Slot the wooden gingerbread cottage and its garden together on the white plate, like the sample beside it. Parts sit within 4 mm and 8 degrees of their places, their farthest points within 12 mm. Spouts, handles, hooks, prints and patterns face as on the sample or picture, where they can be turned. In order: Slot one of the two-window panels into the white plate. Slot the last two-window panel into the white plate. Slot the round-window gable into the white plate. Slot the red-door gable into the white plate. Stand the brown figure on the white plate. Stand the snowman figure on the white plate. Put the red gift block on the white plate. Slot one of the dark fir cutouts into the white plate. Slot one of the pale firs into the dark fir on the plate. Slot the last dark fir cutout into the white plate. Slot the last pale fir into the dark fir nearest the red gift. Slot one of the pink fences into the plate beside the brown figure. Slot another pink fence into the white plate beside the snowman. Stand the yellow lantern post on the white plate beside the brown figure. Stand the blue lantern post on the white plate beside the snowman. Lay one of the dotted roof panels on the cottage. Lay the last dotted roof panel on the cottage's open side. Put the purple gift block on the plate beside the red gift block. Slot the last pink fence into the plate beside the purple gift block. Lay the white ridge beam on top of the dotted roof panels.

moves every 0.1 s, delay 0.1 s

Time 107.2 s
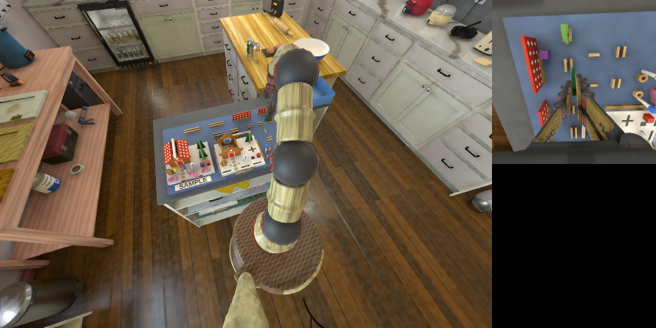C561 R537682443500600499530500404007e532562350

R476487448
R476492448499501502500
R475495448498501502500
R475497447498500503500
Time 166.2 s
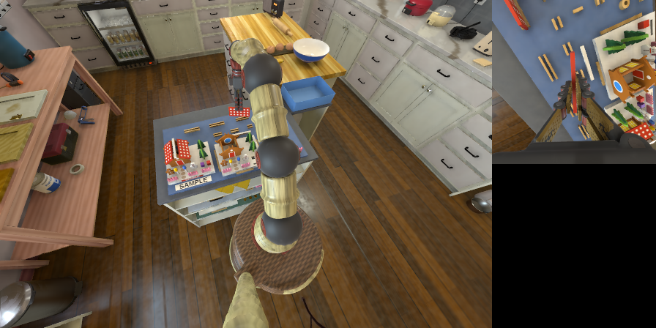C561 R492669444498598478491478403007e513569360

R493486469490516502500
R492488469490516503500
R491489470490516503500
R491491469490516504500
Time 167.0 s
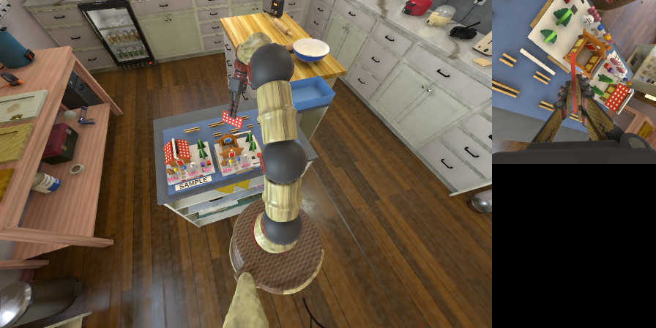C561 R485661420475588459453452426007e518559351

R491497470492516506500
R491498471492516507500
R492499471493516507500
R492500472494516507500
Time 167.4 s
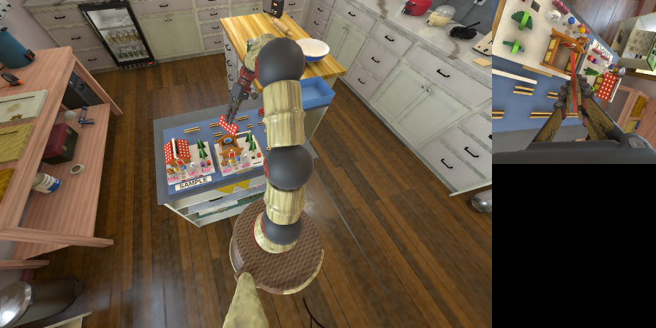C561 R481660408457580458443440444007e521554344

R492502473494516508500
R493504475494516508500
R493507477495516508500
R494511479496516508500
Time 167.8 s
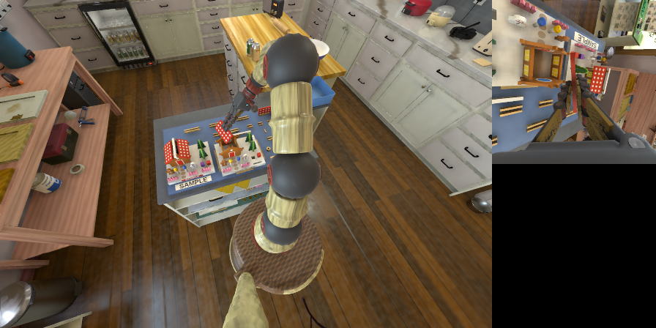C561 R477661398440571464439430464007e525550337

R494515482496515508500
R496522489497511507500
R499527495498507504500
R500526498
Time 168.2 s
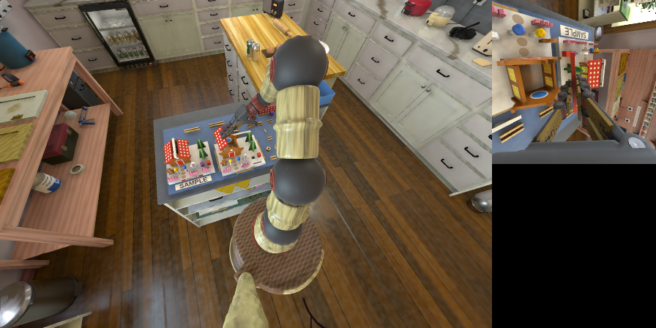C560 R475668391426562475441421480007e528550336

R500519498
R500510498501500500500
hold
hold
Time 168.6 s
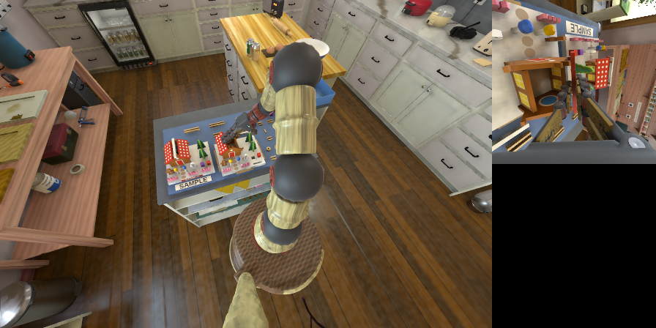C561 R475677390424560476442420483007e528555339

hold
R500501499
R501503499499500499500
R501504499
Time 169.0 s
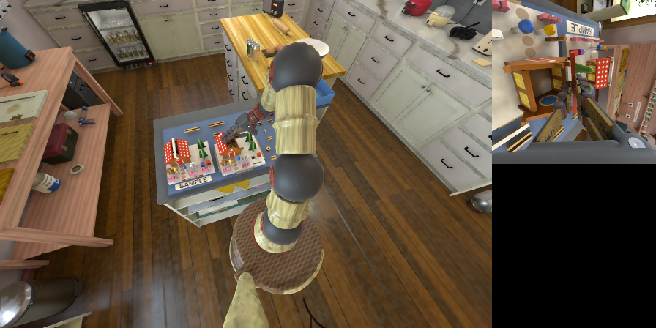C561 R475678391424561477442420482007e528555340

R500503499
R500502498
R500501498
hold
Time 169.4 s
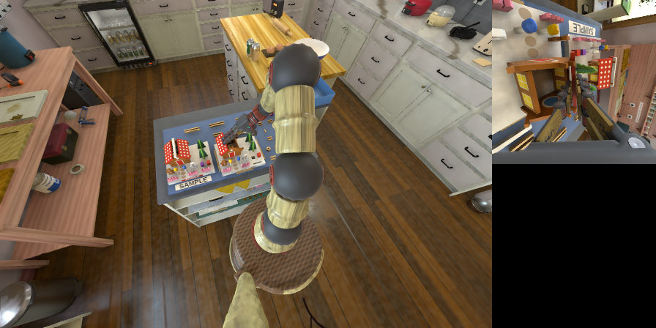C561 R475680391424561476441421483007e528556341

hold
R500499499500500500510
R500499499500500500507
hold
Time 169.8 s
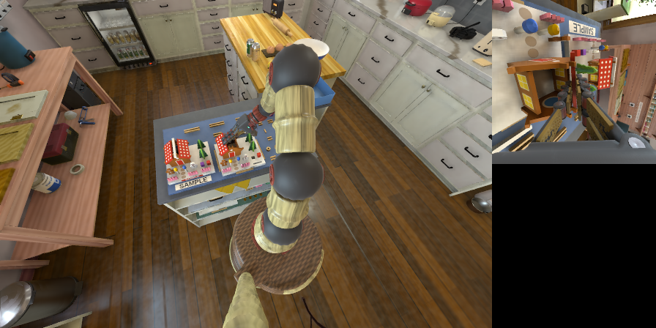C561 R475680391424561476442420483007e528556341

hold
hold
hold
hold
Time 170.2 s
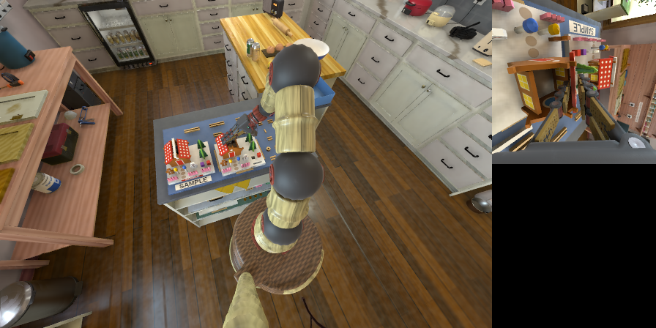C561 R475680391424561476442420483014e528556341

hold
R501497499
R502496499
R504495500
R505495500
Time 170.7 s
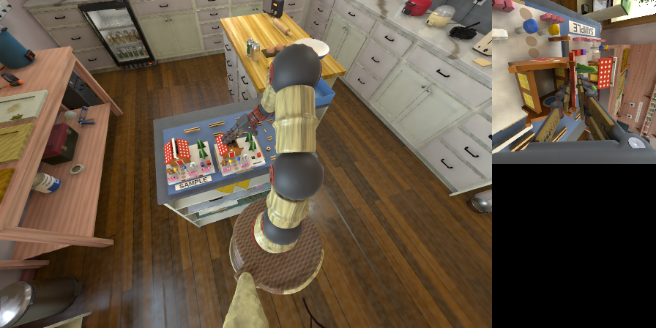C561 R476679391424561476442420483014e529556341

R506494500
R506493500
R505493501
R504494501
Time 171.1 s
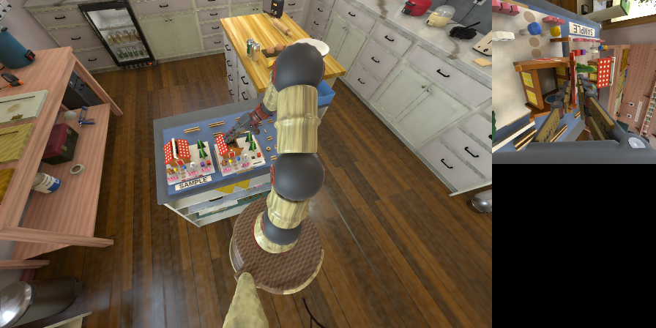C561 R478677392424561476442420483014e530555340

R503496500
hold
R500499498
hold
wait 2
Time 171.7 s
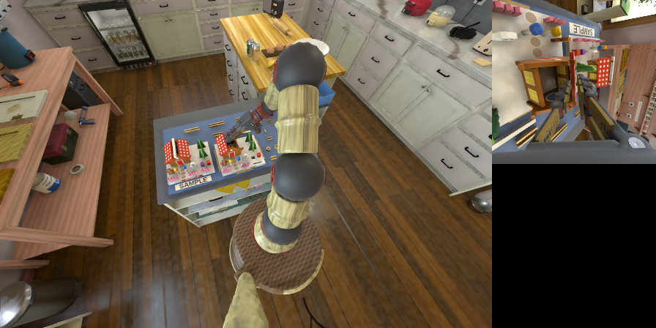C561 R479677392424561476442420483014e530555340

R500490499501498499500
R502483501501496497500
R506481506502491495500
R511485512503487493508
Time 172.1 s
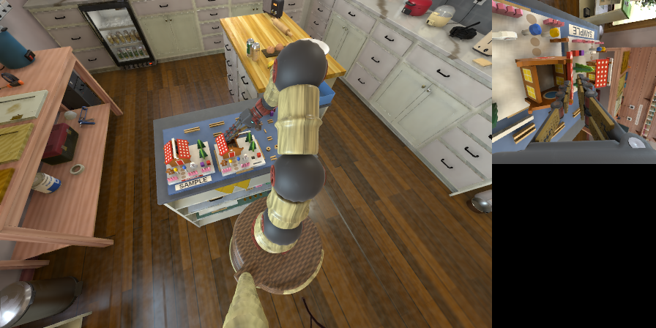C561 R480673393427563473440422480014e530553339

R515489519504484492500
R518492523504484492500
R520494526505484492500
R522494527506484492500
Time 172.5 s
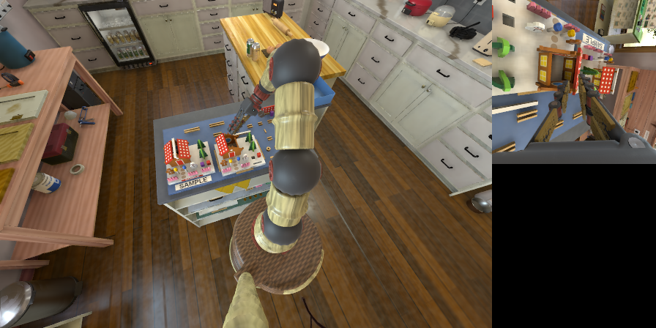C561 R487669401442572462439431463022e528554343

R523495528506484493500
R523497529507484493500
R523499530507484493500
R523499531507484494500
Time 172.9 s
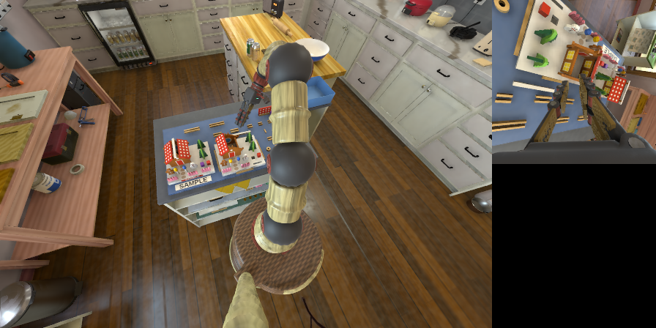C561 R497668414459581457443441443022e527559350

R524499531508484494500
R524500532509484495500
R524501532509484495500
R524502532509484495500
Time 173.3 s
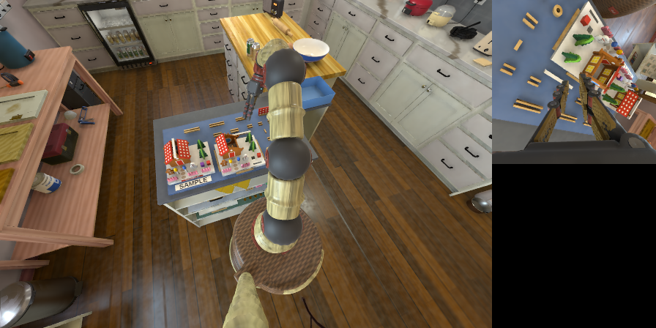C561 R507668427475588459454452425022e527566357

R524502532509484496500
R524502532509484496500
R525504532510484497500
R524505532510484498500
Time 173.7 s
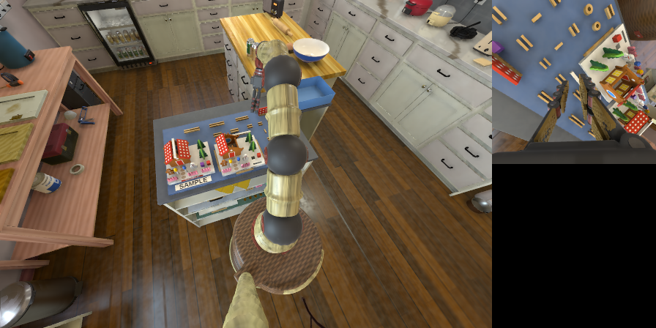C561 R518670441490593465471464411022e527573363

R523505531510484498500
R523506531510483498500
R522507530510483499500
R521508529511484500500
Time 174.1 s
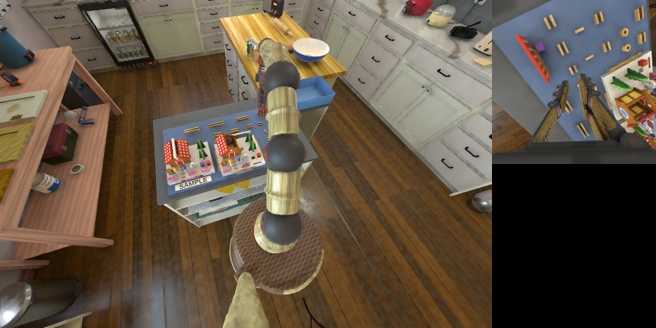C561 R528672455499597477492477403022e529579368

R520510527511484501500
R519512525510484501500
R516515522510484501500
R513517518510485502500
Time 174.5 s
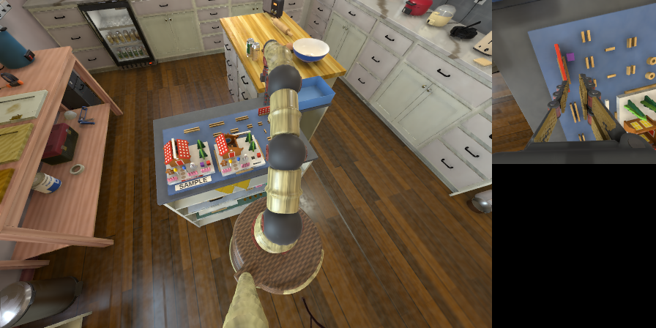C561 R536677467502600490515490402022e532583370

R508518509508489502500
R503515503505493501500
R500508499
R499502499
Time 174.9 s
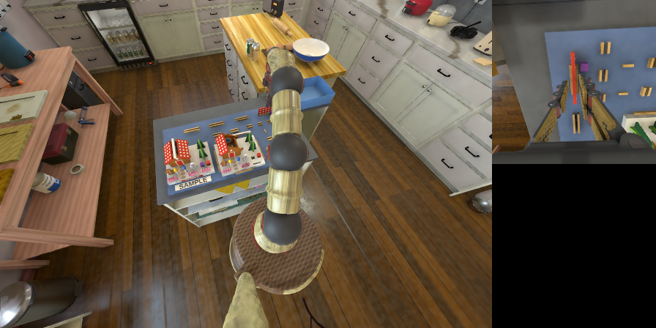C561 R539685471500600499529499404022e534584370

hold
hold
R500502497
R500507497
R500512497500501500500
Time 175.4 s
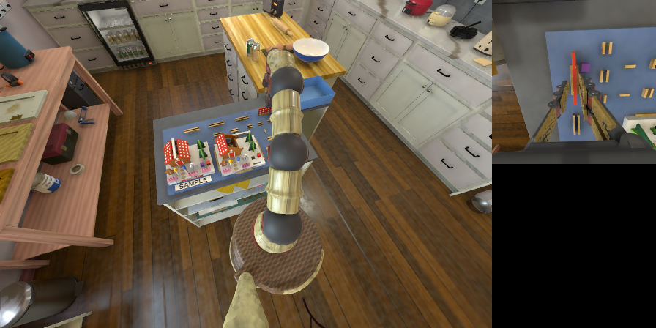C561 R539686471500600499529499404022e534584370

R500513498501501500478
R499511498
R499506498
R500501498500500500500
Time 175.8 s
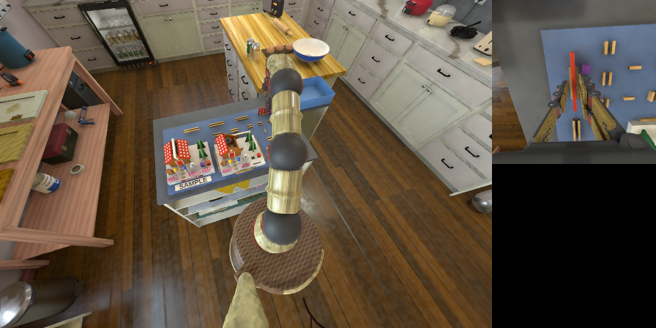C561 R539692470500600500528500404022e534586371

R500499498
hold
hold
hold
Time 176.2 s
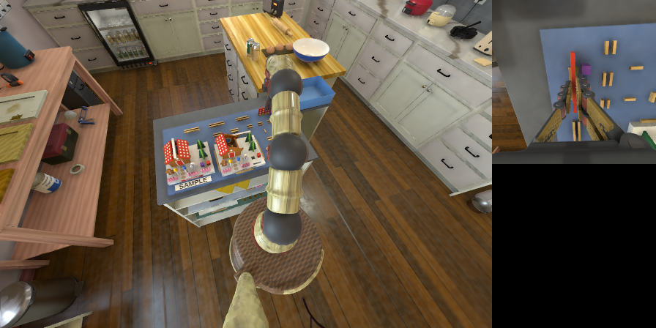C561 R539692471500600499528499404007e534587371

hold
R500488499
R499478498501501500500
R496468493504507501500
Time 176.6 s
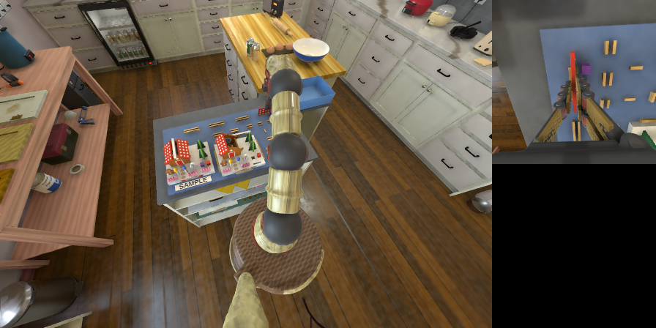C561 R539691470500600499528499404007e534586371

R491465487507513502500
R487466479508515502500
R484471475508516501500
R481478472508516501500
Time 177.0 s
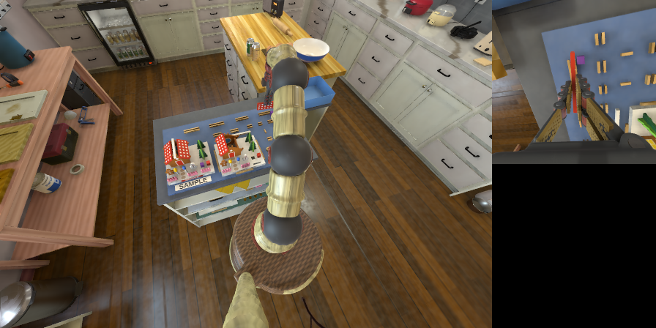C561 R535679466499600508514508401007e532572361

R479481471508516500500
R479484469508516500500
R478485468508516499500
R477487466507516499500
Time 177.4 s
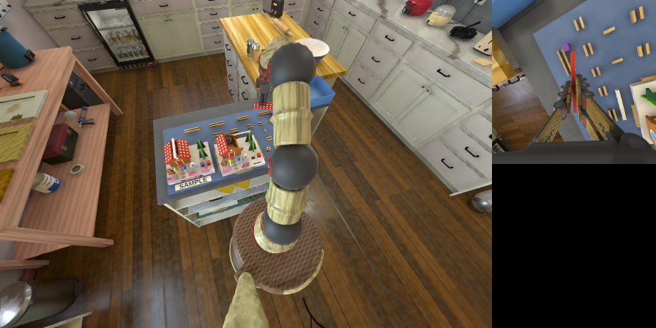C561 R527671455503598521490521403007e527557345

R477488466507516499500
R477490466507517498500
R477491465507517497500
R476492465507516497500
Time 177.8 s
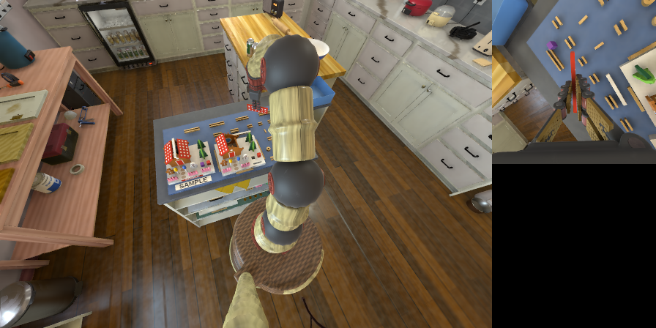C561 R517667442511595530469532411007e522548331

R476493465508516497500
R477494465507517496500
R477496465507517496500
R477497465506517495500
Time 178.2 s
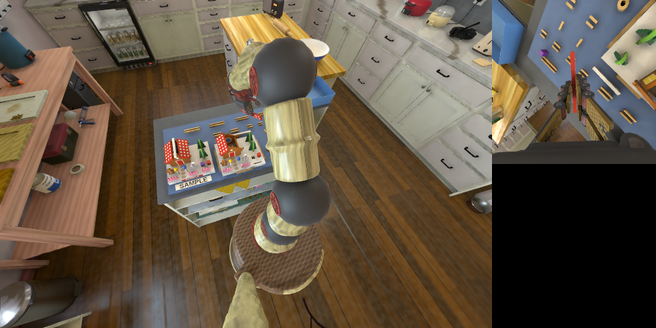C561 R507664428524590537452544424007e516544318

R477498466506517495500
R477500466506517495500
R478502466505517495500
R479503467505517494500
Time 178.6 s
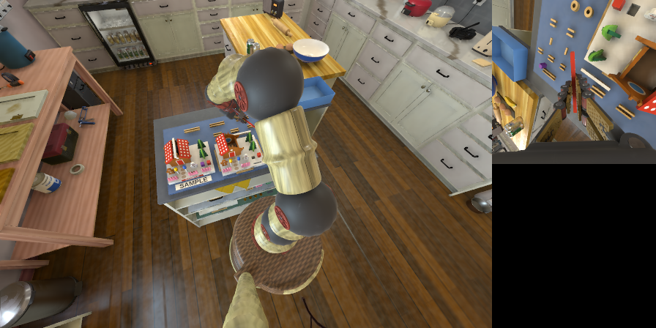C561 R497664414540584538439555442007e510544312

R480504469504517494500
R482508471504517493500
R483510473503517493500
R486514477503516493500
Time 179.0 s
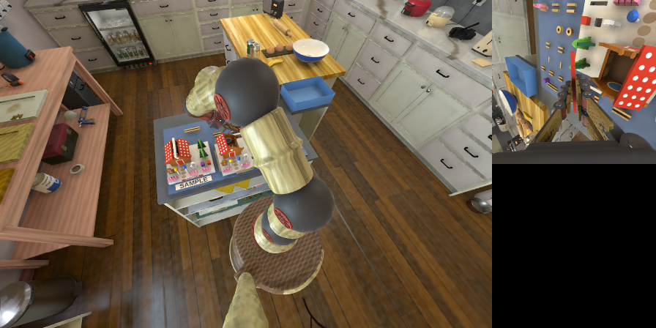C560 R488666402556577532433564462007e501548313

R489517481503515493500
R495519489502511495500
R499517496501506498500
R502509499
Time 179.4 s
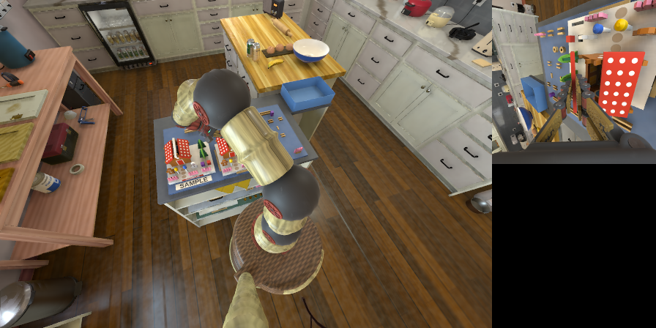C561 R484673394569569523435573479007e490556319

R503502499
hold
hold
hold
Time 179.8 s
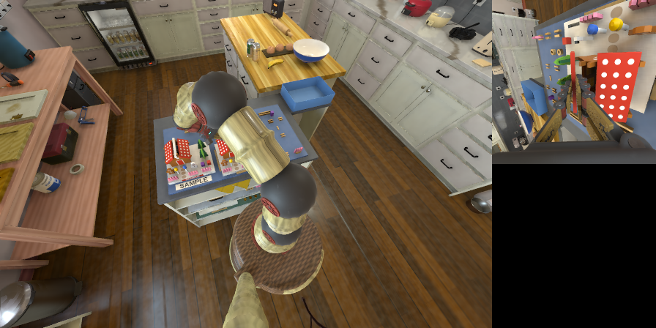C561 R484676393569569522434572480007e489557321

hold
R502499501
hold
R502499501
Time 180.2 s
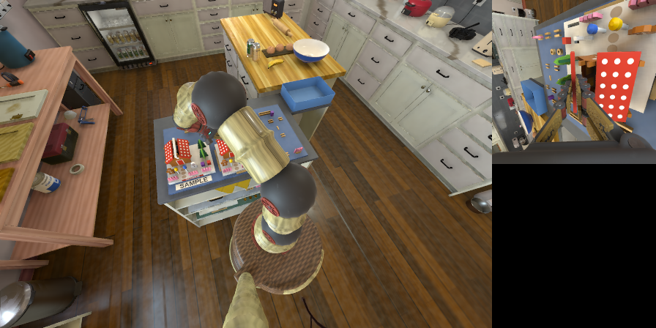C561 R484676394569569521434572480007e489558321

hold
hold
hold
R500501499
R499503498
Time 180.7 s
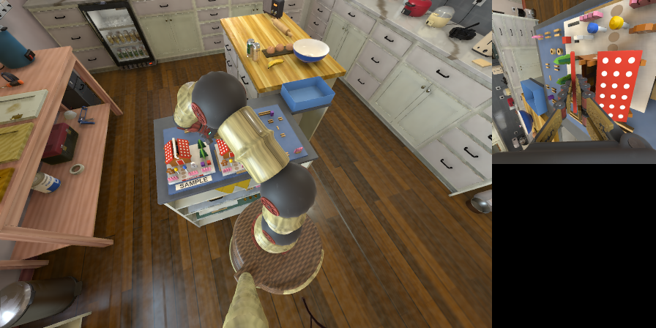C561 R484676394569569521434572480007e489558321

R500504498
R501503499
R501502500
hold
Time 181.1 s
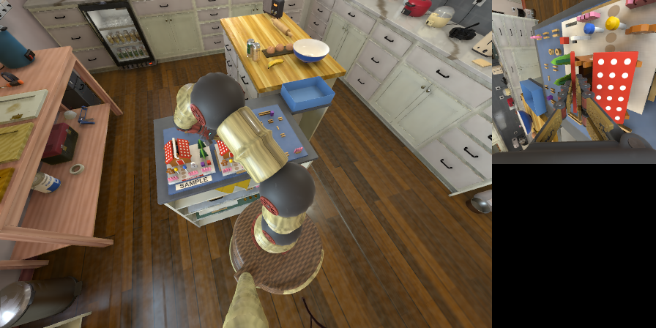C561 R483678394569569521434572480007e488559321

hold
hold
R502499500500500500510
R502499500500500500507
hold
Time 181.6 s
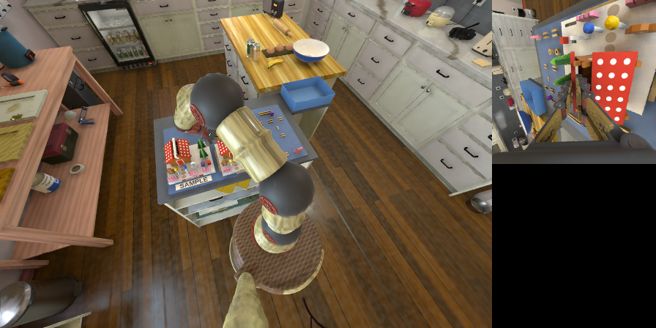C561 R483678394570569521434573480007e487559322

R501499499
hold
hold
hold
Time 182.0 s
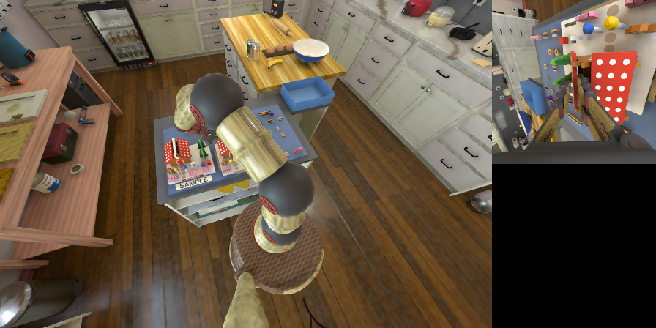C561 R483679394569569521434573480014e487559322

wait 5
R502498500
hold
hold
hold
R501498499499500502500
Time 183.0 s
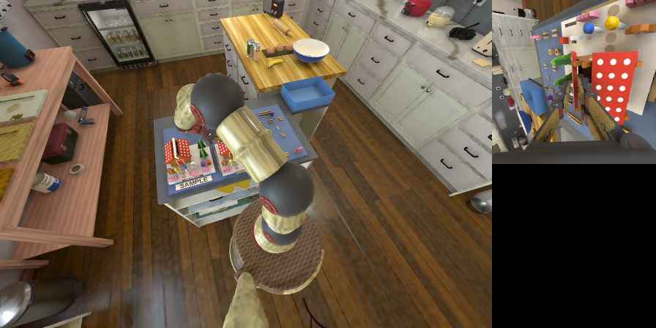C561 R483678394569569521434573480014e488559322

R499497498499500503500
R498495498498500505500
R496495498498500508500
R496493499497500510500
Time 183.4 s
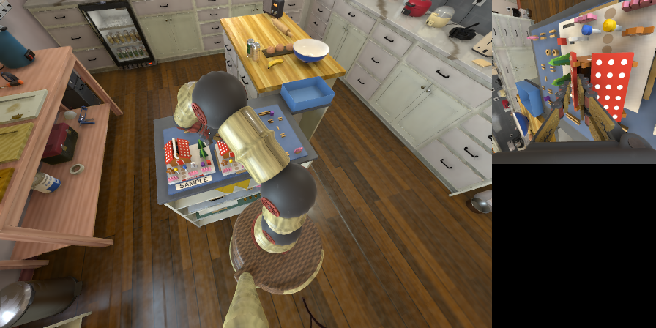C561 R482677393566573520431569478014e489557321

R496493498497500510500
R497493498497500508500
R497493498498500505500
hold
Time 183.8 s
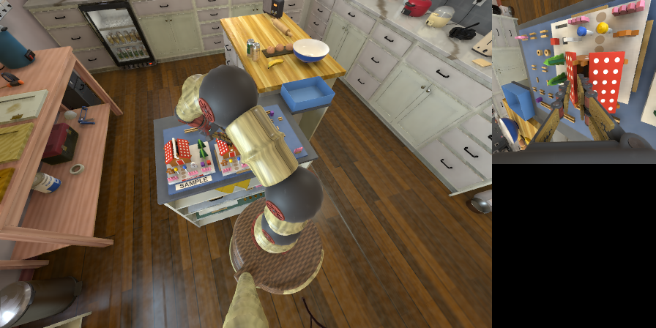C561 R480675393556581517423559476014e494553318

hold
hold
hold
R502489501500498501500
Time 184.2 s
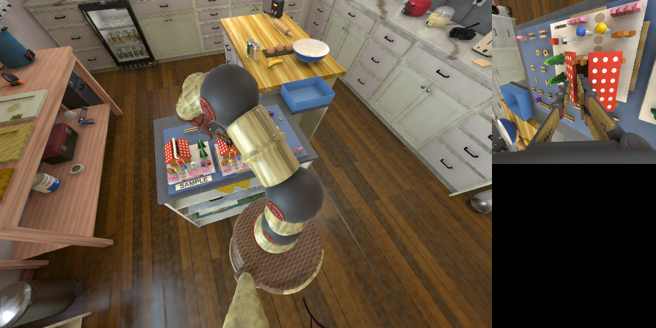C561 R479675392555582517422558476014e494552317

R504479503500496502500
R511474510499491504500
R519478518497485506522
R525483526497482507500
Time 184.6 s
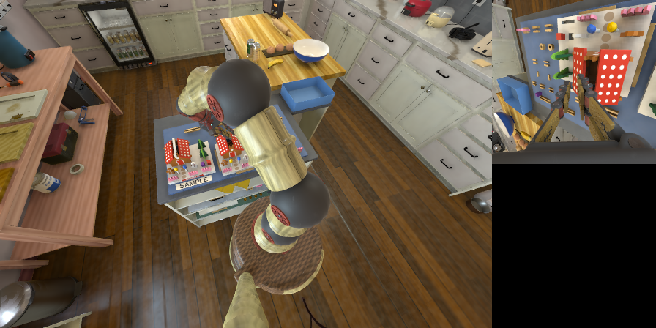C560 R482667395550584521423554468014e499549314

R528487531496482506500
R529491534496483506500
R531494535496483506500
R533497536496482505500
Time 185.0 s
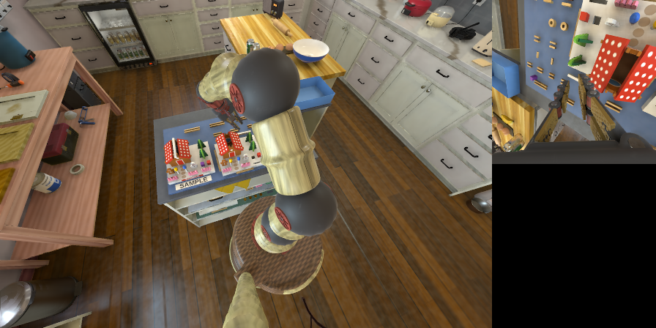C560 R493663409535590527429544445022e509544312

R534498537495482505500
R534500537495482505500
R534501537495482504500
R535503537495482504500
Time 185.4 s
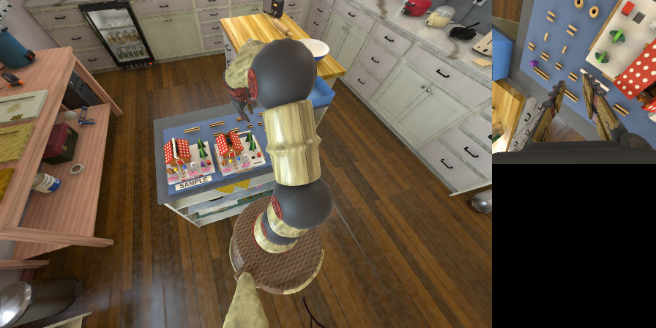C561 R507663424521594527442534426036e516543317

R535505537494482503500
R534506537494482503500
R533508537494482503500
R533510536494482502500
